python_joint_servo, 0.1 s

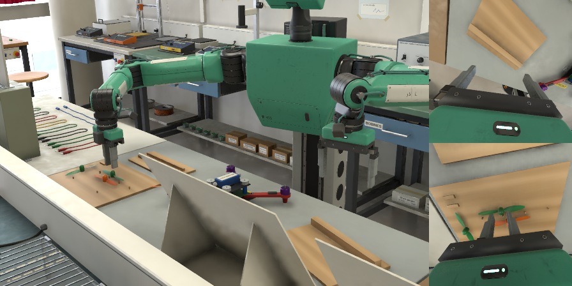R joints 79 63 -80 99 -95 91 48, 582 -401 56, 0 0 -100, 22 98 0, 28. L joints 105 63 -96 102 98 -95 -143, 564 382 171, 0 0 -100, -3 -100 0, 110. Torso joints 595. Base. Camera 1688 825 680, -76 -56 -33, -58 81 -4
right.servo_j([1.379, 1.106, -1.393, 1.731, -1.655, 1.586, 0.837])
right.gripper.move(0.028)
left.servo_j([1.831, 1.104, -1.681, 1.786, 1.705, -1.666, -2.495])
left.gripper.move(0.110)
torso.move(0.595)
base.move(0.000, 0.000, 0.000)

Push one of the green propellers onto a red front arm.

right.servo_j([1.376, 1.105, -1.394, 1.730, -1.657, 1.583, 0.837])
